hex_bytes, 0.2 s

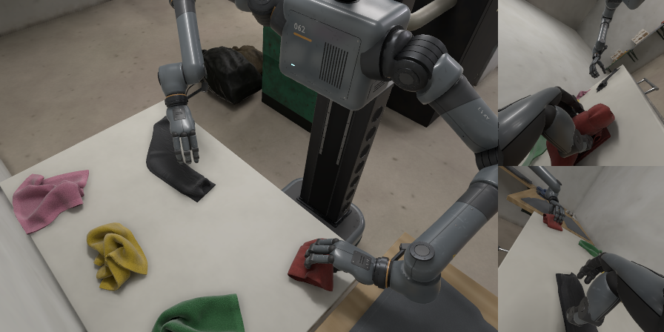R -170 751 736, 6 97 -24, 21 -25 -95, 57, tips 17 10 124, 27 83 125, 6 84 125, -16 84 121. L 169 788 410, -54 81 23, 74 59 -33, 35, tips 17 -21 123, 26 -72 125, 6 -72 125, -15 -71 121. Base. Camera 953, 0 74 67, 100 0 0

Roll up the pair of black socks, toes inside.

80080080080080080067E800800800800800800800800800800800800800800800800800800A588007E8801800800800800800800800800800800800800
